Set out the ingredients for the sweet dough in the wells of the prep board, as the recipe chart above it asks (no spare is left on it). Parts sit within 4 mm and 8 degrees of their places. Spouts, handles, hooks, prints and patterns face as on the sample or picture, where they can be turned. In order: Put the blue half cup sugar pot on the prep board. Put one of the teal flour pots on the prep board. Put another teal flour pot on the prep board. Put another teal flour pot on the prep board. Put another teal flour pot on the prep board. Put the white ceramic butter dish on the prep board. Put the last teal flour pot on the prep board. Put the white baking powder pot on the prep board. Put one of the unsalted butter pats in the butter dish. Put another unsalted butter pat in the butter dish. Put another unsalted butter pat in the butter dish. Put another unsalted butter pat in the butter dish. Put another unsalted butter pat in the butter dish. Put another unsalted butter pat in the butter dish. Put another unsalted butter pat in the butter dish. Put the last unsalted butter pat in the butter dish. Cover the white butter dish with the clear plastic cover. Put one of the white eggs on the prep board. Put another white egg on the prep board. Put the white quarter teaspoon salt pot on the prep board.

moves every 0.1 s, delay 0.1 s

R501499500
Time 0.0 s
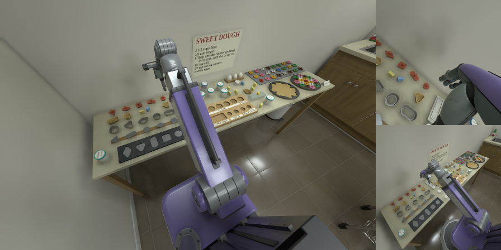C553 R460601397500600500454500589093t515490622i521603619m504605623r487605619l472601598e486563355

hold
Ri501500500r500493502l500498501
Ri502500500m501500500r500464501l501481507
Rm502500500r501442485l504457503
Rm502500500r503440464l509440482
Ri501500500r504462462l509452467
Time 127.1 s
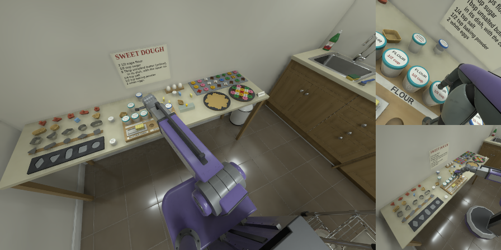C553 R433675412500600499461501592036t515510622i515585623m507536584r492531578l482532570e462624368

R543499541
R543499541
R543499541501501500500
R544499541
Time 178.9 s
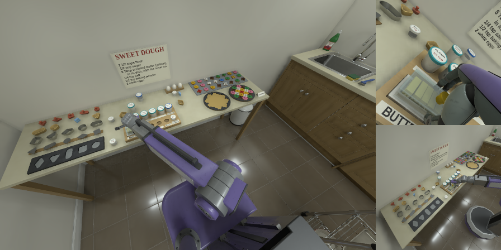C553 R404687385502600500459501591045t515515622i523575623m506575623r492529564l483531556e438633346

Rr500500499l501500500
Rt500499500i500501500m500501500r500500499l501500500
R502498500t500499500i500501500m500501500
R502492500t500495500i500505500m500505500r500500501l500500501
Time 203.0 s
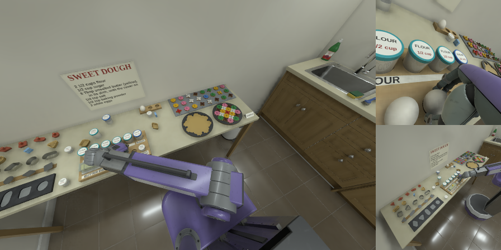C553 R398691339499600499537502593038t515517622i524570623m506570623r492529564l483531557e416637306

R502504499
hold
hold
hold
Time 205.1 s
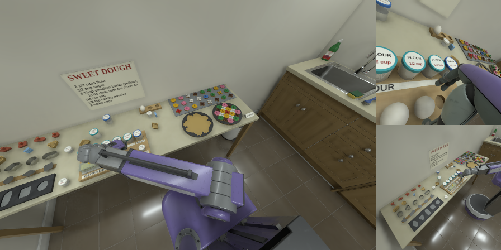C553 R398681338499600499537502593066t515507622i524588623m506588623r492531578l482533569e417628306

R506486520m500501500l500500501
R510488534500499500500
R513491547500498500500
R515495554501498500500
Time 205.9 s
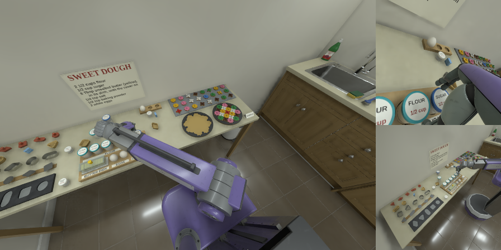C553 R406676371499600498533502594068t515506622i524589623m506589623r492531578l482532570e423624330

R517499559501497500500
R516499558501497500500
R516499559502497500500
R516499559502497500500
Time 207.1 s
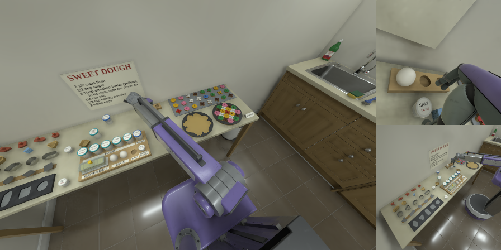C553 R422683429500600500525500597068t515506622i524589623m506589623r492531578l482532570e435629382

hold
R501499499
hold
hold
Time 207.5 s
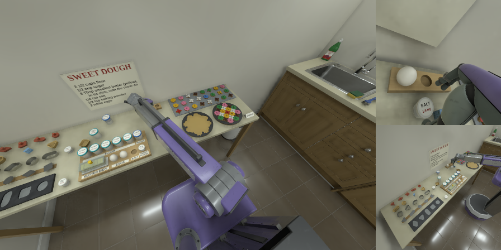C553 R422684429500600500525500597068t515506622i524589623m506589623r492531578l482532570e435631382

hold
R502510499t500503500i500497500m500497500
R502522499t500507500i500494500m500493500
R502527499t500510500i500491500m500490500
R502523499500499501500t500510500i500490500m500489500
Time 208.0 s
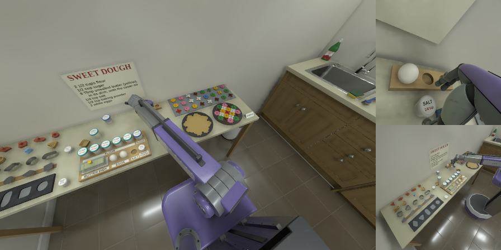C553 R422690429500600500525500597059t515510622i524584623m506584623r492531578l482532570e435637382

R502516499i500489500m500489500
R501509499t500505500i500495500m500495500
Rt500504500i500495500m500496500
R501500500t500502500i500499500m500499500
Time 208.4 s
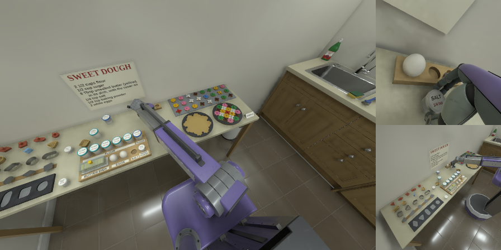C553 R422695429499600500524500597040t515519622i524574623m506573623r492531578l482532570e436641382

Rt500498499i499496499m500496499r500500499l501500500
Rt501503498i499495499m500494498r500499496l501499497
Rt501504499m500495499l502499496
R501497499t501508499i500496500m500496500r500499496
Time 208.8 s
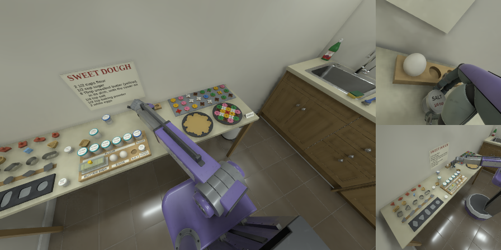C553 R422696429499600500524500597037t515518621i523571622m506571622r492531577l482532569e436641382

R501491499t500508499r500499496l502500496
R501481499t500508499i500496500m500496500r500499496l501499496
R501468496500501500500t500509499i500494500m500494499r500499496l501499496
R501458491r500499496l500499496
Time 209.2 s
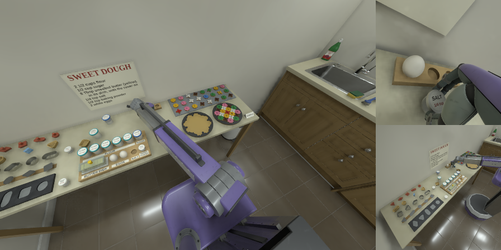C553 R422693429499600500524500597035t515519622i524570623m507570623r492530573l484531564e436639382

R499456477500502500500r500499496
R497459464500502500500t500507499i499496499r500499496l500500498
R496469452500502500500t500505499m500496499r500500497
R495481446500502500500t500503499i499497499m500497499l500501502
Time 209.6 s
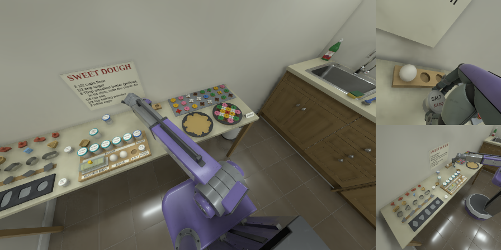C553 R421677421499600500526500596035t515519622i524569623m507569623r492528568l483530559e435625374

R495490442499503500500r500501501l500501504
R494496442499503500500r499501502l500501505
R494498441499503500500t501510499i500497500m499496499l501500503
R494499440499503500500t501511499i500496500r500500497l501500500
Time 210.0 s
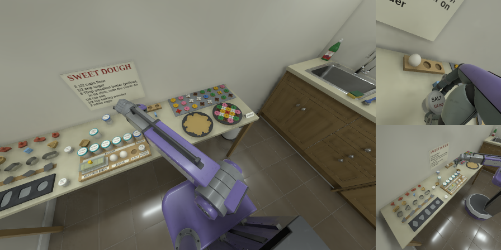C553 R418672396499600500530500595036t515517622i524568623m507568623r492529570l483531562e433621350

R495500441499503500500t501512498l501500497
R494500442t501508499
R494500441499502500500t500506499r500500497
R494500441499503500500t500504499i499496499m500497499r500500499l501500502
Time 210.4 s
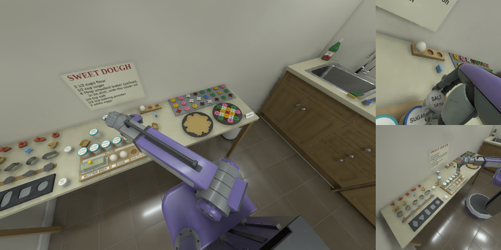C553 R416672376499600500533500594035t515519622i524569623m506569623r492529568l483531560e432621335

R494504442t500503499i500497499r499500501l500500504
R494510444500502500500r499501503l500500505
R495522453499502500500i500498500r499501503l500501505
R497530465499502500500t501510499i499496500m500496499r500500501l501501503
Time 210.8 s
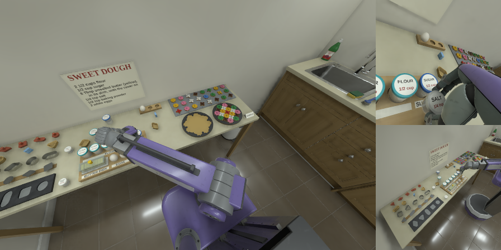C553 R413673354499600501535500594036t515517622i524568623m506568623r492529570l483531562e431622317

R498530480t501512499r500500496l501500499
R500524490t501510499r500499496l501500497
R500514497t500507499r500499496l501500497
Rt500505499i500496499m500497499r500500497l501500500
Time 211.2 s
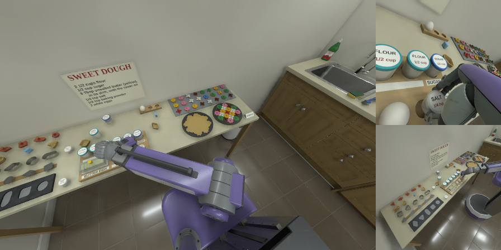C553 R412684345499600500536500593035t515519622i524569623m506568623r492530570l483531562e430631310

R501500500t500504499i500497499r500500499l501500502
Rt500503499r500501501l500500504
Rr500501503l500500505
R501501501t500505500
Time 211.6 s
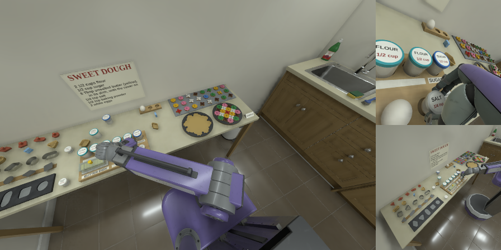C553 R412686344499600500536500593036t515517622i524568623m506568623r492529569l483531562e430632309

R501505502t501510499i499496500m500496499l501500502
R501510502500501500500t501512498r500499496l501500498
R501513501t501510498l501500497
R500513500t501507499m500497499l501500497
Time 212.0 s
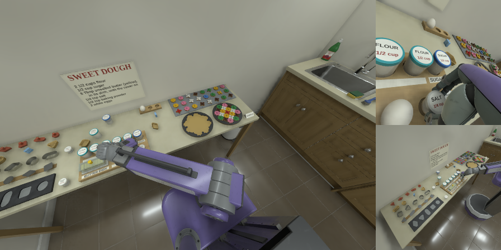C553 R412688345499600500537500593035t515518622i524568623m506568623r492530571l483531564e430634310

R501510500t500504499i500496499r499500497
R501506500t500503499i500497499r499500500l501501502
Rt500503500m500498500r499500502l500501503
Rt500503500r500500503l500501504
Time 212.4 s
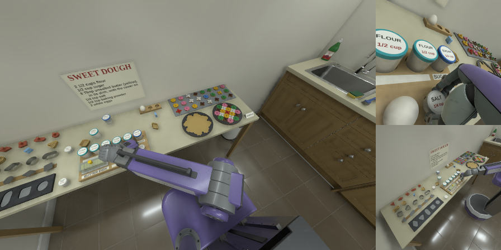C553 R412692345499600500537500593035t515518622i524568623m506568623r492529568l483531561e429638310

R501500500t501507499m500497499
Ri499497500r500500499l501500501
Rt501506499
Rt500505499m500498499
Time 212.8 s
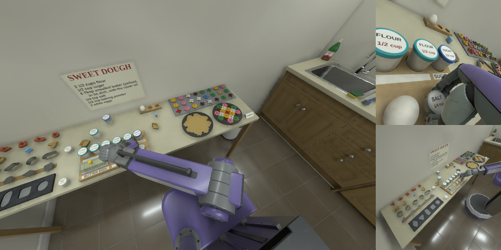C553 R412693345499600500537500593035t515518622i524568623m506568623r492530571l482531564e429638310

Rt500502500i500499500m500499500r500500499
R501499501500501500500t500501500i501500500m500499500r500500501l500500501
Rt500499500m500501500
Ri500501500
Rt500499500i499501500m500501500
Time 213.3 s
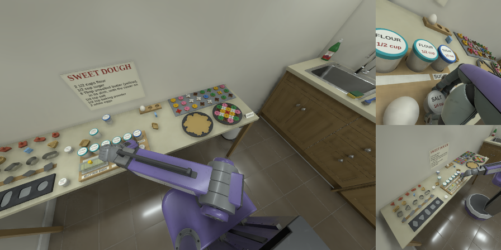C553 R412693345499600500538500593037t515517622i525569623m506569623r492530572l482531564e429638310

Rt500499500i499502500m500502500
R501495500t500495500i500505500m500505500
R501486500500499500500t500493500i500511500m500512500r500501502l500501502
R501473500t500491500i500513500m500514500r500501503
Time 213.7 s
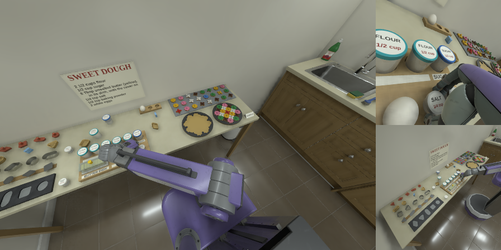C553 R412692345499600500538500593044t515514622i524573623m506572623r492530572l482531564e429637310

R501459500t500490500i500513500m500513500l500501502
R501448499t500490500i500512499m500512500r499501503l500501505
R501442498t501490500i500511498m500511500r499501503
R505447490t501489500i500511498m500511500l500501502
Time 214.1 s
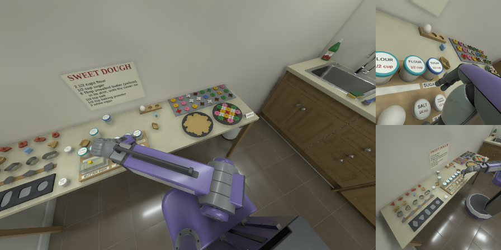C553 R412675345499600500537500593073t515502622i524589623m506589623r491531577l482532568e430626310

R511458476t500490500i500510498m500511500l500500502
R514473469i500509497m500510499
R513487471
R509496480m500504500
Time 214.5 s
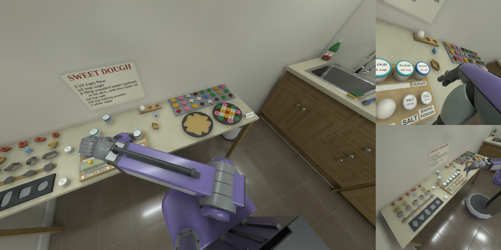C553 R416660336499600500537500593093t515491622i524602620m506603623r491532578l482532570e433612304

hold
hold
hold
hold
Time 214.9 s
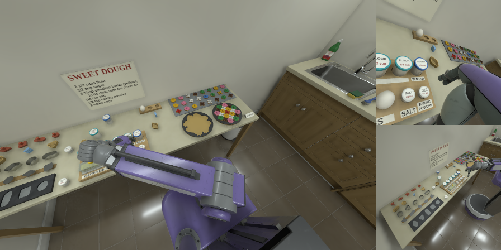C553 R417660332499600500537500593093t515490622i524603619m506606623r491532579l482532571e435611299

hold
hold
hold
hold
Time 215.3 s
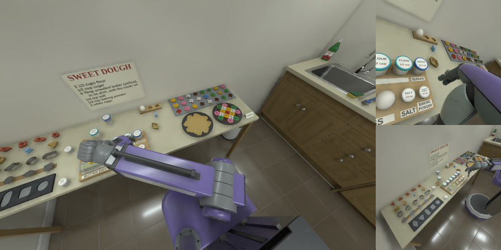C553 R417660332500600500537500593093t515490622i524603619m506606623r491532579l482532571e435611299

hold
hold
hold
hold
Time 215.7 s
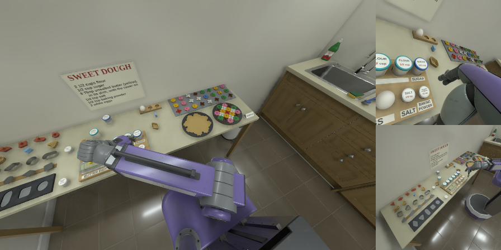C553 R417660332500600500537500593093t515490622i524603619m506606623r491532579l482532571e435611300

done
